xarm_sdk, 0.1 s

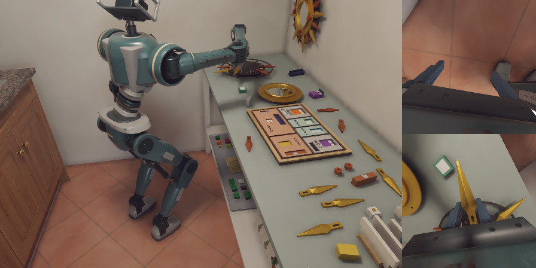R 573 -179 904, -1 0 -100, -41 91 0, 33. L 96 375 295, -1 1 -100, 0 -100 -1, 110. Base. Camera -714 -1167 1532, 58 59 -56, 70 -72 -4
right.set_servo_cartesian([573.4, -179.2, 904.4, 179.9, -0.3, -156.0])
right.set_gripper_position(253)
left.set_servo_cartesian([95.7, 375.2, 294.9, -179.3, 0.4, 0.1])
left.set_gripper_position(850)
base.move(0.0, 0.0, 0.0)

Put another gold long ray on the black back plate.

right.set_servo_cartesian([613.4, -152.1, 904.3, 180.2, 0.4, -160.3])
right.set_gripper_position(174)
left.set_servo_cartesian([95.5, 374.8, 294.7, -179.4, 0.4, 0.1])
base.move(0.2, 0.0, 0.0)
